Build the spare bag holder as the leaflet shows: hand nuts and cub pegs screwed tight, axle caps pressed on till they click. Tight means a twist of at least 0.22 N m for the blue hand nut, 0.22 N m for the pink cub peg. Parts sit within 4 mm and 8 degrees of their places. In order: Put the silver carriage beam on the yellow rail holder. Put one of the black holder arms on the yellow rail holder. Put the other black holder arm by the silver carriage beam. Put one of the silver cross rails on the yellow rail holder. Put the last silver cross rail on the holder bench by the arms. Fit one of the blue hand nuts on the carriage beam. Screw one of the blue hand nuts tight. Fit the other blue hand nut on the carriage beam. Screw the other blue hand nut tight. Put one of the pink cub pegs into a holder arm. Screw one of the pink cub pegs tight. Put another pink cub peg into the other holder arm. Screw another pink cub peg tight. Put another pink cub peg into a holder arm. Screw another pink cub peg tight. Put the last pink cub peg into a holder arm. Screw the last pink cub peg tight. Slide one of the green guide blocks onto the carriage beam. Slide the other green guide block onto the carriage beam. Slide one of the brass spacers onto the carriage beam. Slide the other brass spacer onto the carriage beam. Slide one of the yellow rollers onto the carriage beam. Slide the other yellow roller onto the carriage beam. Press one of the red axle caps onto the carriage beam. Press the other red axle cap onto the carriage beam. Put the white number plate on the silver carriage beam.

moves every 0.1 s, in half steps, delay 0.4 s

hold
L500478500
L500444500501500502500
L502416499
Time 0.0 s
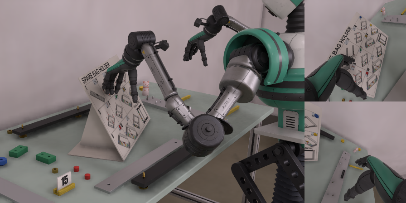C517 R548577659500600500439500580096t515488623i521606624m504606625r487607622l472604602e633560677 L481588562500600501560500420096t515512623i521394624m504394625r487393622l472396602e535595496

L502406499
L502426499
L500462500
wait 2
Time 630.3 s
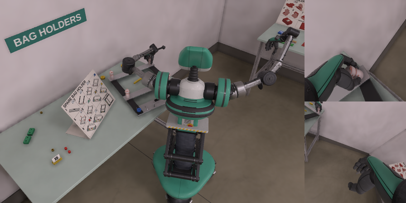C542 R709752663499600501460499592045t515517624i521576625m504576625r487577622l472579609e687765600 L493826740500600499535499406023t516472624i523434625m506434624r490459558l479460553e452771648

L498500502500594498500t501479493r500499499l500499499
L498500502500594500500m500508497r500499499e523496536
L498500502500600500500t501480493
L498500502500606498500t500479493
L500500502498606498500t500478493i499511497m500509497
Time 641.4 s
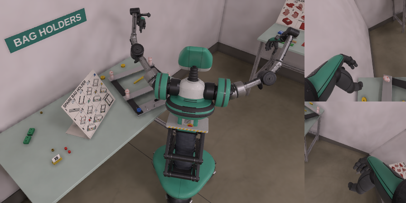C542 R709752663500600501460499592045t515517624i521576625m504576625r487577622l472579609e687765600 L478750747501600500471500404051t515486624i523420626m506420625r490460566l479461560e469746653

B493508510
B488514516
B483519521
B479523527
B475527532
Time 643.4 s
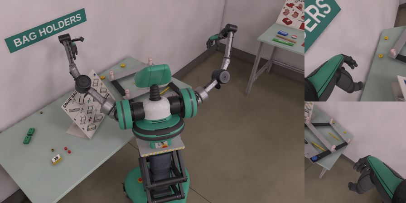C542 R601752670499600500424499565045t515517624i521576625m504576625r487577622l472579609e608765603 L357750645501600500515500401051t515486624i523420626m506420625r490460566l479461560e389746557

B466536544
B469533539
B473529534
L501500503 B477525530
B481521525
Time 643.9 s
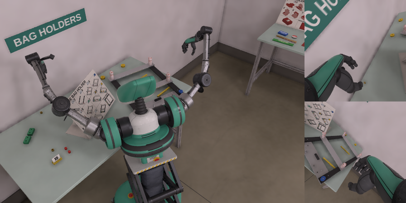C542 R558752658499600500414499550045t515517624i521576625m504576625r487577622l472579609e577765594 L322750590501600501533500406051t515486624i523420626m506420625r490460566l479461560e370746509

B485517519
B490512514
B495507508
hold
hold
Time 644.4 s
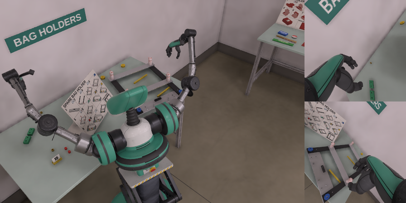C542 R531752647499600500408499540045t515517624i521576625m504576625r487577622l472579609e558765586 L305750551500600501544501410051t515486624i523420626m506420625r490460566l479461560e362746476

hold
hold
hold
hold
hold
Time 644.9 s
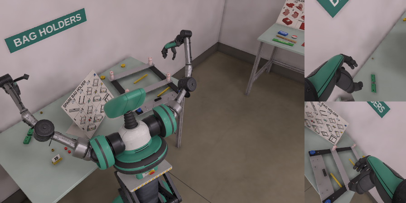C542 R525752644499600500407499537045t515517624i521576625m504576625r487577622l472579609e553765583 L302750542500600501546500411051t515486624i523420626m506420625r490460566l479461560e361746469

hold
L495518497500490500500
L488544492499478502500
L483578486500464500500
L479598484500456500500
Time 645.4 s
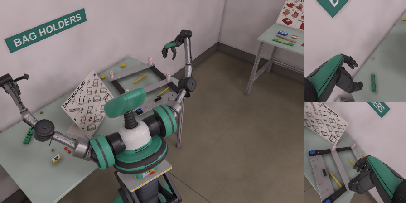C542 R526752644499600500407499537045t515517624i521576625m504576625r487577622l472579609e553765583 L302750542500600500546500411051t515486624i523420626m506420625r490460566l479461560e361746469

L476610482500450500500
L475610484500448500500
L476612482500448500500
L478612483500448500500
L478612483502448501500
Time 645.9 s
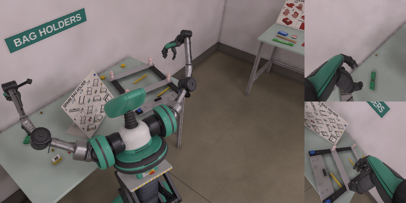C542 R526752644499600500407499537045t515517624i521576625m504576625r487577622l472579609e553765584 L299764540500600500565500424051t515486624i523420626m506420625r490460566l479461560e357752458

L477612485500448500500
L477612485500450500500
L478610486500456500500
L484600487500464500500
L489586491500474500500
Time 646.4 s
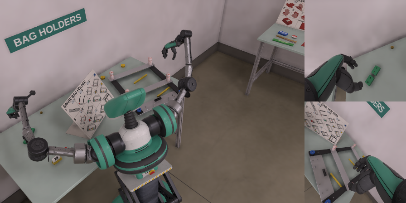C542 R526752644499600500407499537045t515517624i521576625m504576625r487577622l472579609e553765584 L292795535500600500594500465051t515486624i523420626m506420625r490460566l479461560e354764451

L493564496
L497546498500496500500
L501526498
L503516499
L500506500
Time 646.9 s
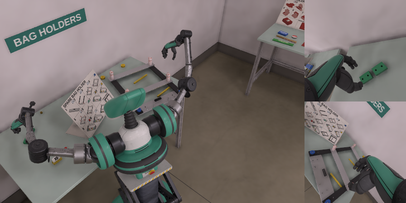C542 R526752644499600500407499537045t515517624i521576625m504576625r487577622l472579609e553765584 L288819532501600500600499496051t515486624i523420626m506420625r490460566l479461560e352769454

L500504500
hold
hold
hold
hold
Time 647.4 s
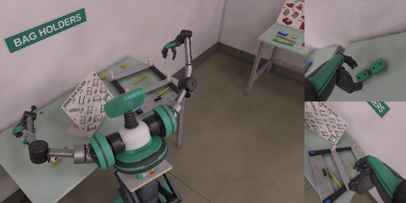C542 R526752644499600500407499537045t515517624i521576625m504576625r487577622l472579609e553765583 L288827532501600500600499498051t515486624i523420626m506420625r490460566l479461560e352771455

hold
L498500496
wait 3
L501514498502500501500
L501530498
L501542498
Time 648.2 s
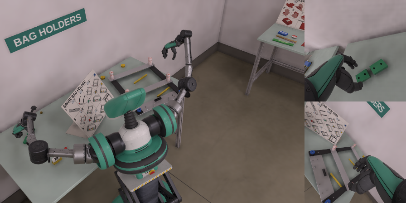C542 R526752644499600500407499537045t515517624i521576625m504576625r487577622l472579609e553765584 L288827532501600500600499498051t515486624i523420626m506420625r490460566l479461560e352771454

L500540500
L500532500
L500520500
L500512500
L500506500
